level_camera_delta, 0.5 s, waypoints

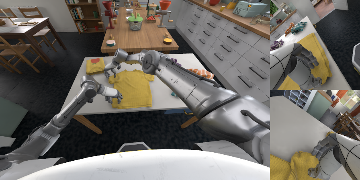R -211 573 581, 0 100 0, -100 0 6, 38, tips 14 24 134, 25 78 136, 7 78 135, -11 78 132. L -146 580 326, 0 100 0, -99 0 -15, 34, tips 14 -26 134, 25 -76 135, 6 -76 135, -11 -77 131. Base. Camera 1412, 0 80 60, 100 0 0

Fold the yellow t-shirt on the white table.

R499519501501499501501t500500500i500500500 L500512500500500500501t499500500i500500500m500500500r500500500 B500500500
